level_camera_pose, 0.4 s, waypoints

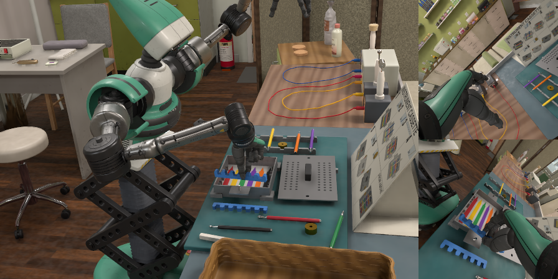R 39 665 1179, -1 100 -4, 26 4 96, 4, tips 15 37 124, 23 58 125, 6 55 125, -9 40 58, -21 41 53. L 238 356 1681, 0 100 0, -93 0 38, 96, tips 15 12 123, 21 -106 124, 4 -106 125, -13 -107 122, -28 -104 102. Base. Camera 765, -3 43 90, 100 8 0
R510666545499600496526504596004t500500500i500500500m500500500r500500500l500500500 L559589670500600500407500538096t500500500i500500500m500500500r500500500l500500500 B500500500

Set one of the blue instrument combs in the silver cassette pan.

R515667572499600496523504597000t501516494i499491497m500493496r499502498l500501499
